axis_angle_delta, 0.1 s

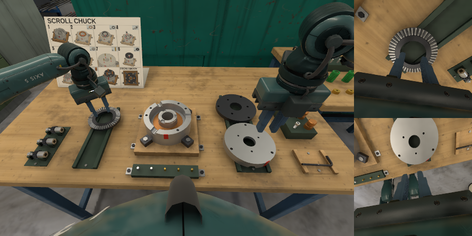R 358 -206 1040, 0 0 -100, -2 -100 0, 20. L 522 294 918, 1 0 -100, -57 82 -1, 35. Base. Head 2 47. Camera 109 2 1331, 68 2 -73, 3 -100 0

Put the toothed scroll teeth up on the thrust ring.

right rotation: 0.90 -0.39 -0.19 0.1
left position: 0.1 0.0 -1.5; rotation: -1.00 -0.03 0.00 0.5
